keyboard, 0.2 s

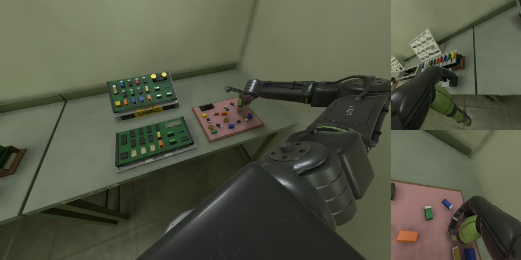R 255 509 582, 0 100 0, 28 0 96, 16, tips 15 25 125, 15 69 126, 6 43 74, -10 40 66, -21 39 60. L -553 261 33, 1 100 0, 74 -1 -67, 96, tips 15 12 123, 21 -106 124, 4 -106 125, -13 -107 122, -28 -104 102. Base. Head -36 51. Camera 524, 0 77 63, 100 0 0

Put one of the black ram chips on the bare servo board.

R> d1 r6 x16 thumb 0 6 -2 index 1 -6 -2 middle 0 0 -3 ring 0 1 -2 little 0 0 -3
